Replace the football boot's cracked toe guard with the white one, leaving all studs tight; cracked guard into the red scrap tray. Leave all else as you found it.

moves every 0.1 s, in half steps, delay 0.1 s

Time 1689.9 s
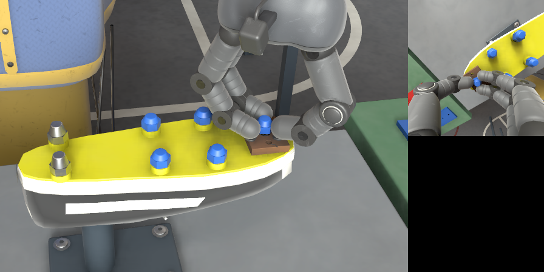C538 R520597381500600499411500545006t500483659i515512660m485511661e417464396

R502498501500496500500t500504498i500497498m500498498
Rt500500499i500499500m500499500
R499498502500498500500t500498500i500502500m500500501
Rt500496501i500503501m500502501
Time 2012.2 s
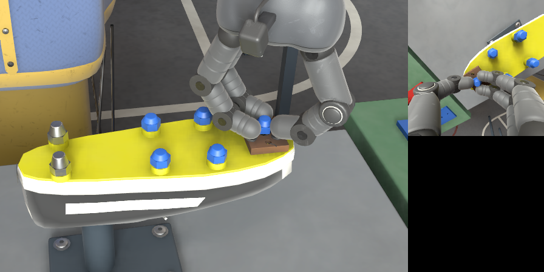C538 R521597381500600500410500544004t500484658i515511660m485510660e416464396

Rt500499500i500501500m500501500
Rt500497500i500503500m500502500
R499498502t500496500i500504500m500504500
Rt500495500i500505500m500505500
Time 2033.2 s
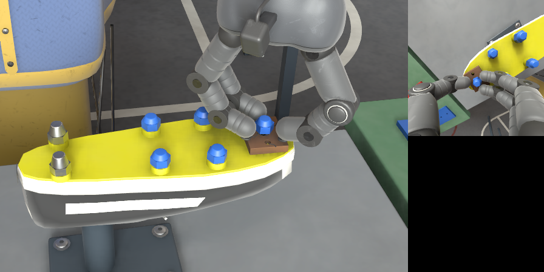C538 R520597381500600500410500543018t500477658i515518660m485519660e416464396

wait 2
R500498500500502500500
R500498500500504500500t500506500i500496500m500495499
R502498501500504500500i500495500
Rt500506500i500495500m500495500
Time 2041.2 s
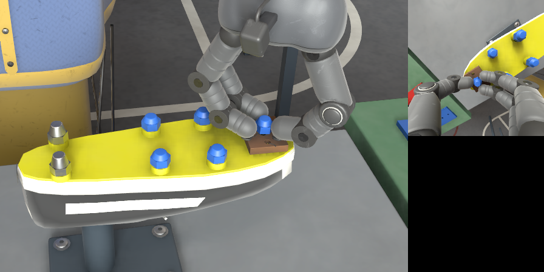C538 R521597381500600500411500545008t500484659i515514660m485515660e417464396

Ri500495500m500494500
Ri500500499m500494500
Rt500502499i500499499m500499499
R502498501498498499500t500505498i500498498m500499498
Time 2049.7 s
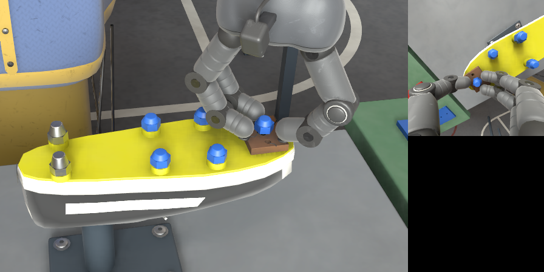C538 R520597381500600500410500543019t500478659i515519660m485521660e416463396

Rm500498500
hold
R500498503500504500500
R500498503500506500500t500505500i500496500m500496500
Ri500495500m500495500
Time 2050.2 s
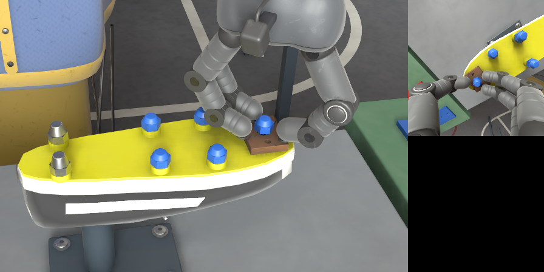C538 R521597381500600500410500544021t500478659i515521660m485521660e416464396

R500498503500502500500t500505500i500495500m500495500
Rt500503500i500495500m500495500
Rt500503500i500495500m500495500
Rt500503500i500495500m500495500
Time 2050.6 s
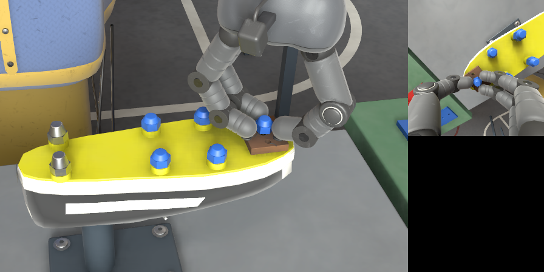C538 R521597381500600500411500546009t500483659i515514660m485515660e416464396

Rt500499500i500498500m500495500
Ri500500499m500495500
R499498502500498500500t500501499i500499499m500499499
R502498501500496500500t500504498i500497499m500499499
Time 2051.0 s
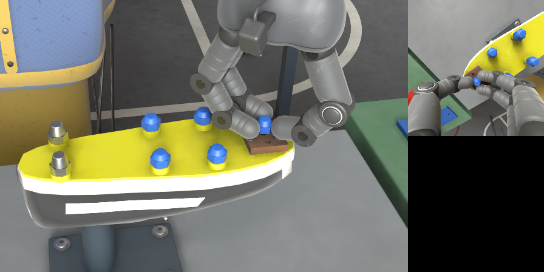C538 R521597381500600500411500546006t500483659i515513660m485511661e416464396

R502498501t500505498i500496499
R502498501500496500500t500503499i500498499
R499498502t500499500i500500499m500499500
Rt500498500i500501500m500501500
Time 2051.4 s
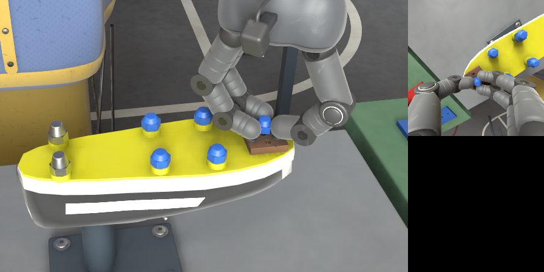C538 R521597381500600500410500543004t500485658i515512660m485511660e417464396

Rt500496500i500503500m500502500
Rt500496500i500504500m500504500
Rt500495500i500505500m500505500
Ri500506500m500510500
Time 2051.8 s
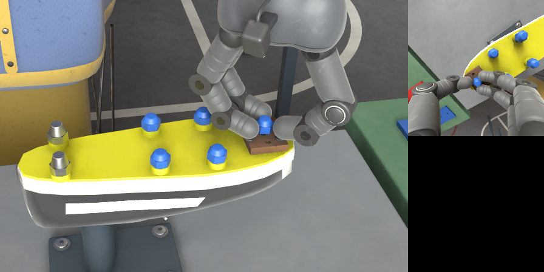C538 R521597381500600500410500543011t500481659i515515660m485514660e416464396

Rm500507500
Rm500504500
hold
hold
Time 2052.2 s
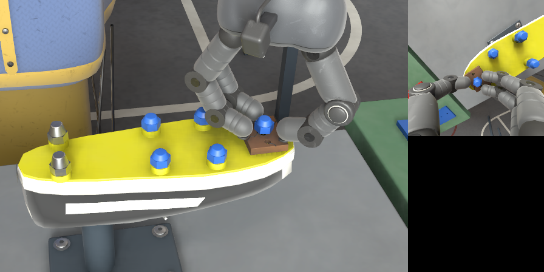C538 R521597381500600500410500543020t500478659i515520660m485521660e416464396

R500498503499502502500
R500496503499506502500t500505500i500496500m500495500
Rt500506500i500495500
R499498502i500495500m500495500
Rt500504500i500495500m500494500
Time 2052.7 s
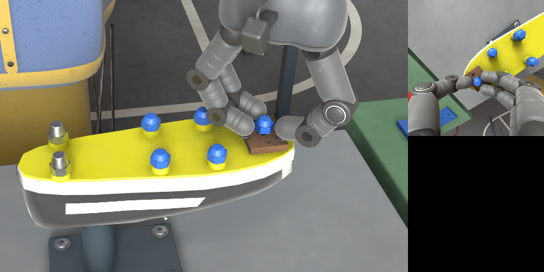C538 R521597381500600500411500545014t500481659i515518660m485518660e417464396

Rt500503500i500495500m500495500
Rt500498500i500495500m500494500
Ri500495500m500494500
Rt500500499i500499499m500499499
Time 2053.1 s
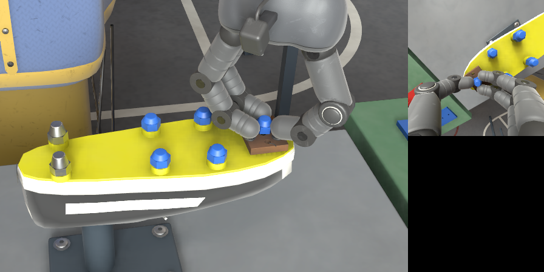C538 R521597381500600500411500545006t500483659i515512661m485512661e417464396

Rt500503499i500499499m500499498
R502498501500498500500t500505498i500498498m500498497
R502498501500496500500t500505498i500497498m500496498
R500498503500496500500t500503499m500497499
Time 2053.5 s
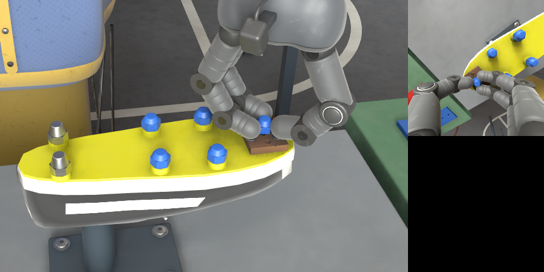C538 R521597381500600500411500545005t500484658i515511660m485511660e417464396

Rt500500499i500499500m500499500
Rt500498500i500501500m500501500
Rt500497500i500503500m500503500
Rt500496500i500504500m500504500
Rt500495500i500505500m500505500
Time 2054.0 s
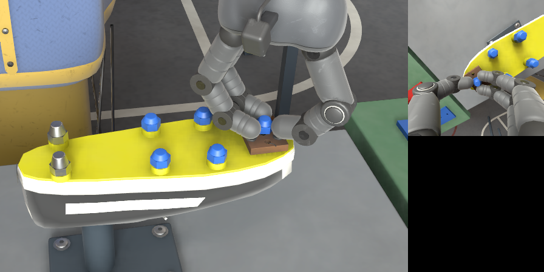C538 R521597381500600500410500543008t500482658i515513660m485513660e417464397

Ri500509500m500508500
Ri500506500
Rm500504499
Rm500501500
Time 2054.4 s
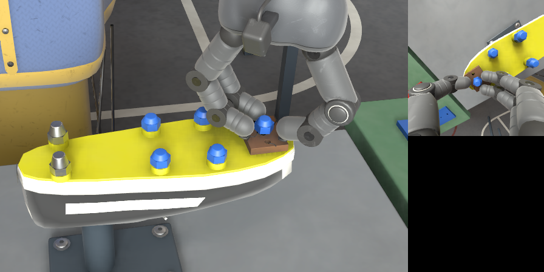C538 R521597381500600500410500543019t500478658i515520660m485520660e417464397

Rt500500501
hold
R500498500500502500500
R500498500500504500500t500504500i500496500m500496500
Rt500505500i500495500m500495500
Rt500505500i500495500m500495500
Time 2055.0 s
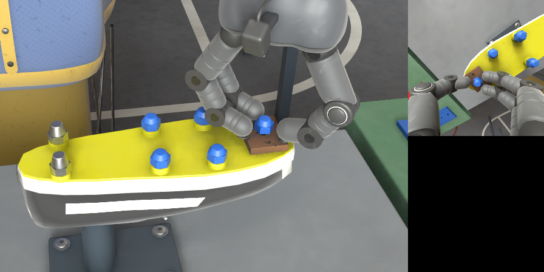C538 R521597380500600500410500544019t500479659i515520660m485520660e417464396

Rt500504500i500495500m500495500
Rt500503500i500495500m500495500
Rt500503500i500495500m500495500
Rt500499500i500495500m500494500
